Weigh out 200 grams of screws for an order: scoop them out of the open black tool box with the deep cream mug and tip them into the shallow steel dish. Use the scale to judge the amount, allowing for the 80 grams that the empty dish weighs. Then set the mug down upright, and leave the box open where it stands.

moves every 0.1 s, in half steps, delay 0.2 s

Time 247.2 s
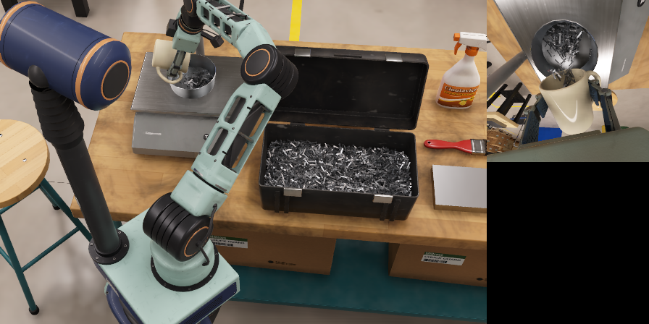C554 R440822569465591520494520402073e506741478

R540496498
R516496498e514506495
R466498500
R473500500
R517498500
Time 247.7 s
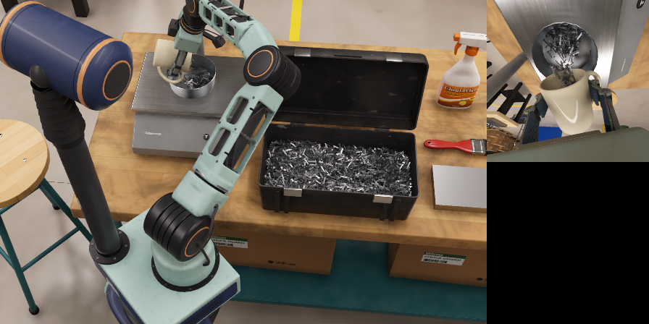C554 R440822569465591520494520402073e506741479

R530496498
hold
R497498500
hold
hold
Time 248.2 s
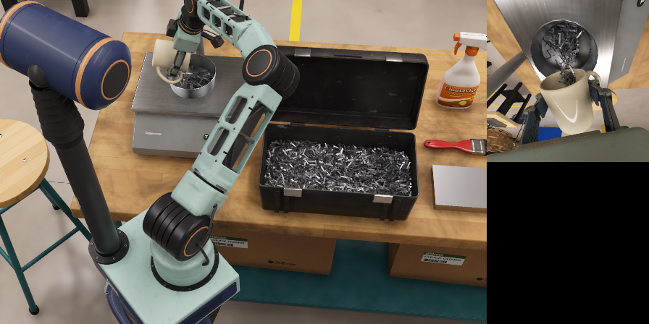C554 R442822568465591520495520402073e507741478

hold
hold
hold
hold
hold
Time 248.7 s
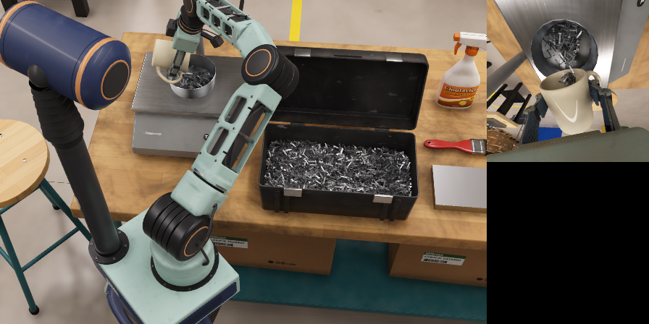C554 R442822569465591521494520402073e507741478

hold
hold
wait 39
R497498500
R484498499
R476498500
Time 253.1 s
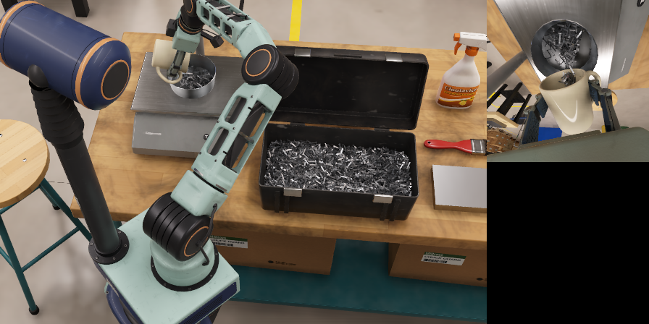C554 R442822569465591521494520402073e507741478

R504498499
R534498500
R512496499
R470498499
R477500499
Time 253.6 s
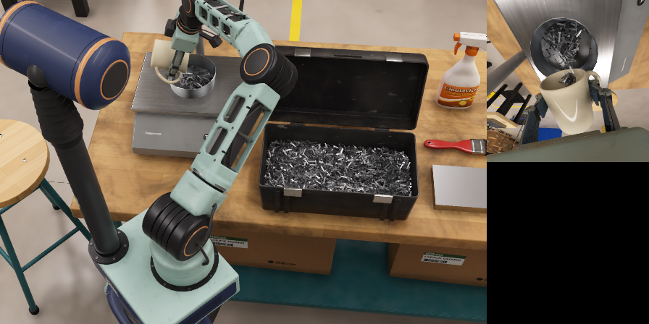C554 R444822569465591521494520402073e507741478

R514498500
R524496500
hold
hold
hold
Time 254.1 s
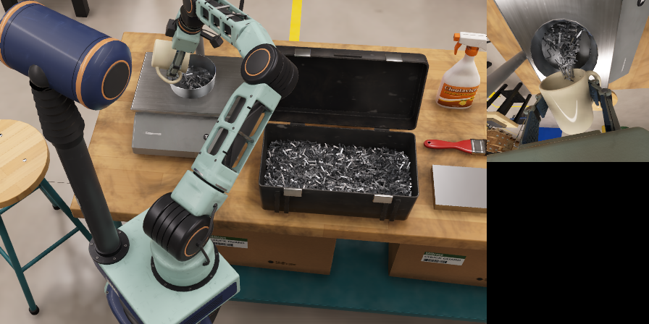C554 R442822569465591521494520402073e507741478

hold
hold
hold
hold
hold
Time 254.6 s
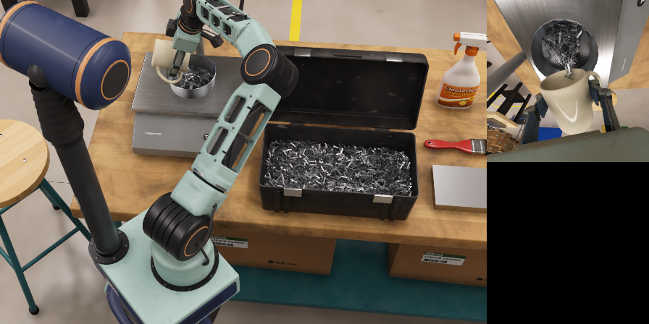C554 R442822569465591521495520402073e507741478

hold
hold
hold
hold
hold
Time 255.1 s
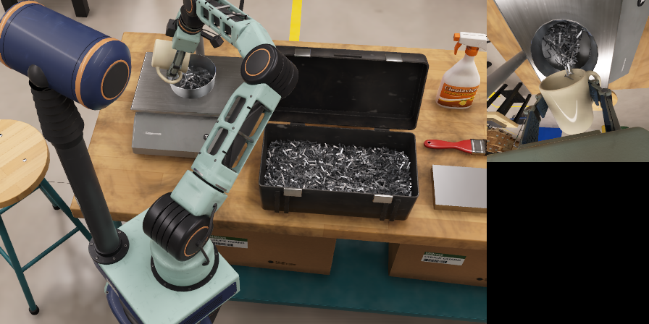C554 R442822569465591521495520402073e507741478

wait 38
R503498500502502506500
R504496499504502512500
R507494500504502519500
R508492501506502525500
R508494501507502527500
R508492501507504527500
R507494500505504521500
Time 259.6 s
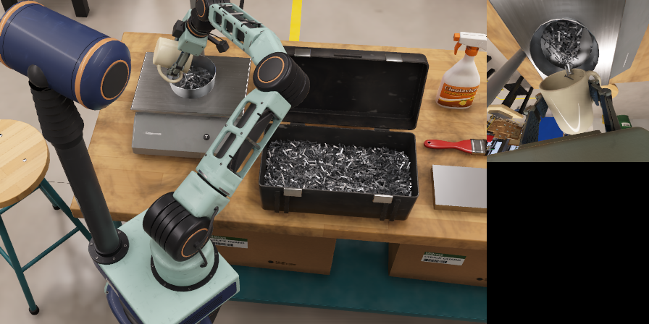C554 R444821569452584525489523403073e517747473

R504494499505502514500
hold
R499498498500500503500
hold
hold
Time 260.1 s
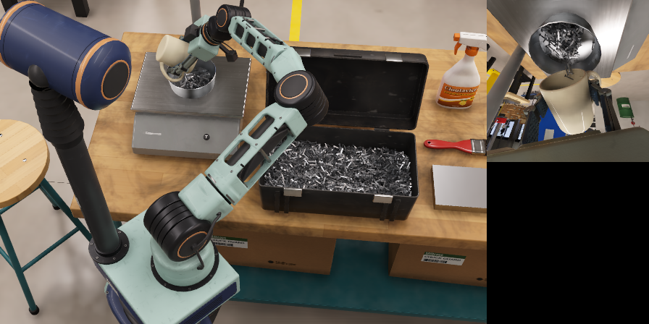C554 R445820569441575530484525404073e523753470

hold
hold
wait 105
R483498500e496504505
R473498500
R497498500
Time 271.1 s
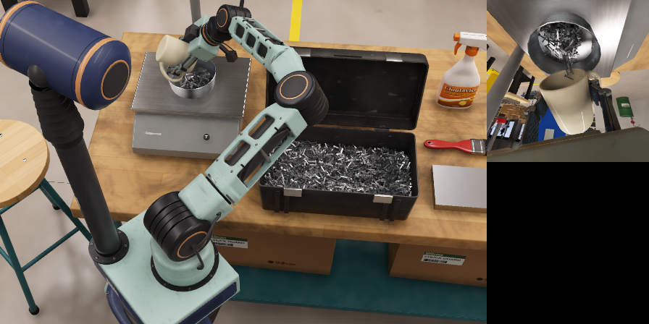C554 R444820569441575529484524404073e523753471

R529498499
R510498500
R473500500
R480498499
R512496499
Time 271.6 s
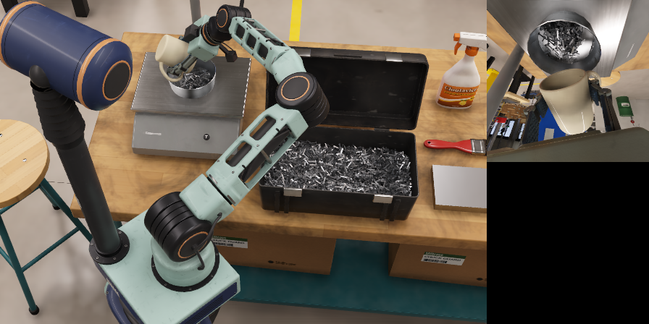C554 R442820569441575529484524404073e522753471

R520498498
hold
hold
R500498500
hold
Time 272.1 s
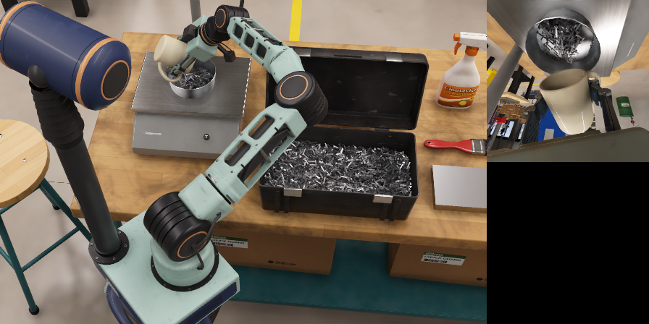C554 R443820569441575529484524404073e523753471

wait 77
R500496493498498494500
R498492484495498486500
R498488472491496477500
R499484464489496471500
R502484457489496466500
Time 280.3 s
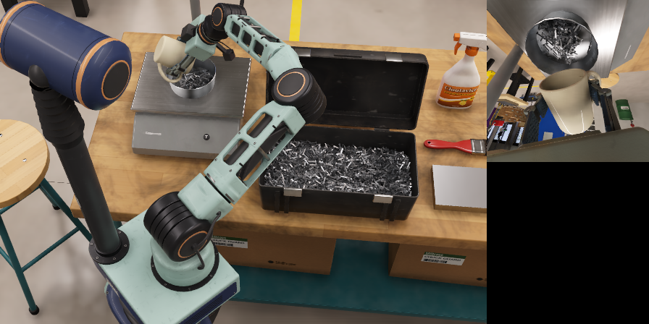C554 R443819567446580527487523404073e519746471

R504484453487498465500
R512488445489500464500
R522494438490500465500
R528498432490500465500e463444475
R529498430490502465500e460446474
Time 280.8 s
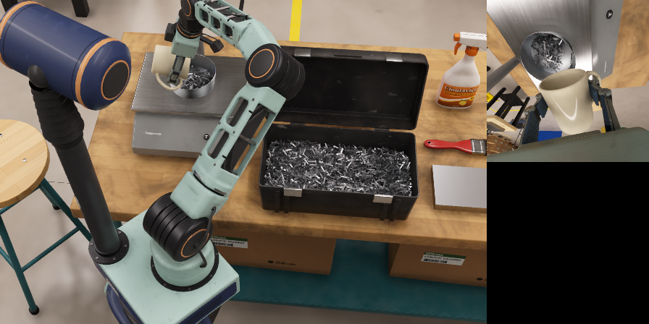C554 R445816553474595517495516401073e506727468

R531498429492502464500e456448475
R530498428492502464500e453454475
R529498430490502465500e453462479
R532502431490504465500e455468485
R532508431492504464500
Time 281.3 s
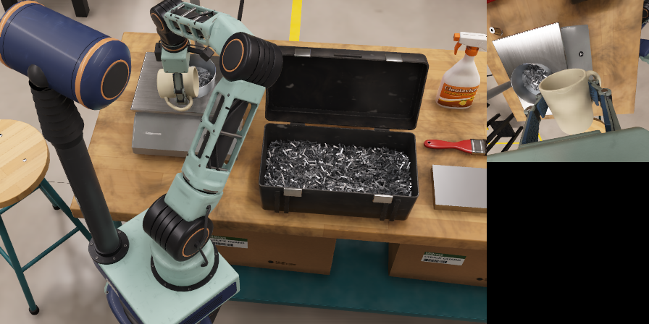C554 R453817534508599510497510401073e494713460

R535514431492504464500
R534516434492504464500
R534516437492504464500
R536518436493504463500
R536518436495504465500
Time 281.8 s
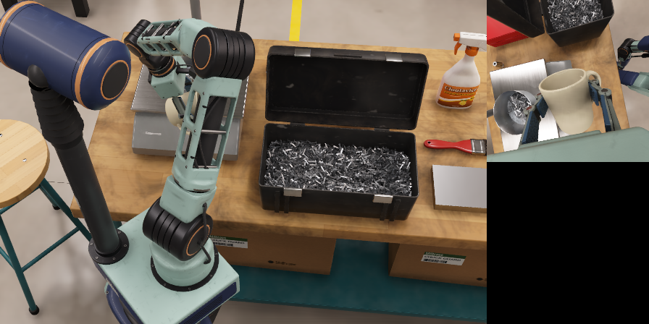C554 R463820515541591502496504400073e482708460

R536520436493504466500
R532520438493504466500e478526542
R531526444493504463500
R530532452495504465500
R523540464495502465500
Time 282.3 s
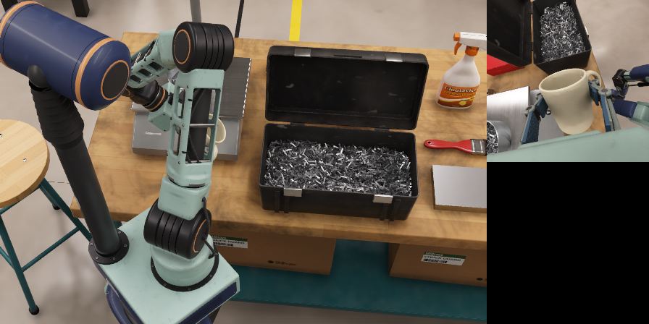C554 R474826497572569495492501400073e474714470

R522546472496500463500
R518548477497500465500
R518550477497500465500
R517552478497500465500
R515552482497500465500e431606548
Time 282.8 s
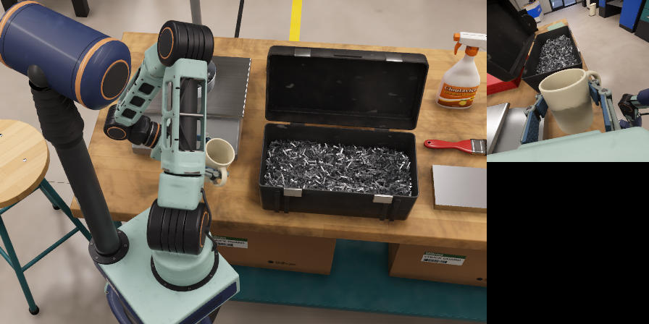C554 R479837489590543492491500400073e460736490

R512552489497500468500e423598533
R507552493498498472500e421592519
R502544496497498482500e434566507
R502532499500500493500e465542503
R500522500e486522500
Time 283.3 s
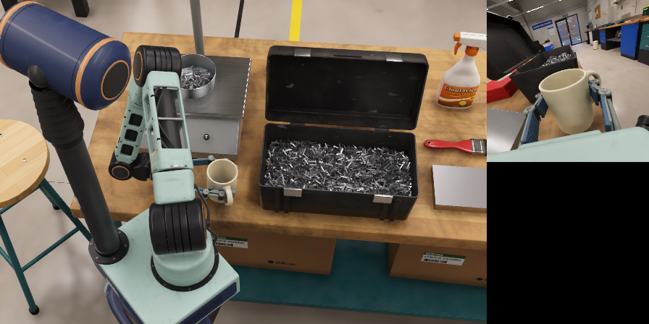C554 R483852486599512492492500400073e441762499

R500512500e498512501
R500506500
hold
hold
hold
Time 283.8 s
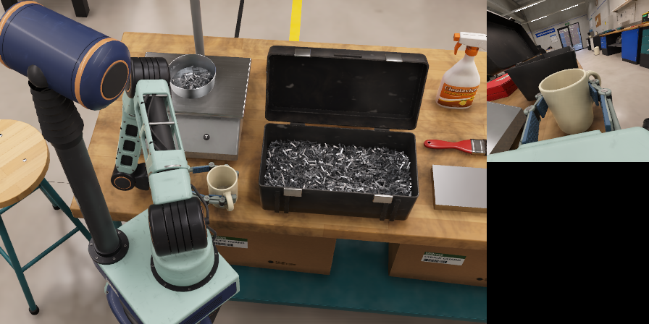C554 R483855486599510491491501400073e439765499

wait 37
R500504500498500501512
hold
R498502501
R498498501
R492498503
